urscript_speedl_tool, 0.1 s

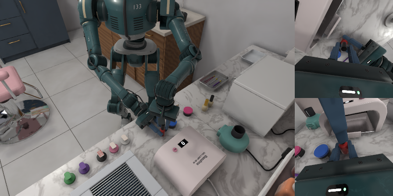R 63 688 474, 72 35 -60, -64 0 -77, 24. L 62 638 473, 1 100 0, -91 0 42, 27. Camera 714, -1 71 71, 100 1 0

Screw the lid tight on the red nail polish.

speedl(in_tool([0.000, 0.000, 0.000, 0.00, 0.00, 0.00]), a=5) # right
rq_move(214) # right
speedl(in_tool([0.001, 0.000, 0.000, 0.00, -0.03, -1.91]), a=5) # left
rq_move(193) # left
